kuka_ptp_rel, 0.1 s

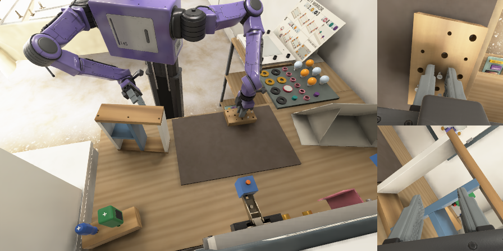R joints 96 1 32 134 -77 123 25, 326 53 184, 72 70 -1, 29 -29 91, 50. L joints 89 138 59 127 49 77 85, 167 525 54, 0 1 -100, -92 -40 0, 18. Torso joints 829. Base. Camera 794 414 799, -54 -15 -83, -24 97 -2

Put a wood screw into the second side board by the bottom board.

L: GRIP(0.0)
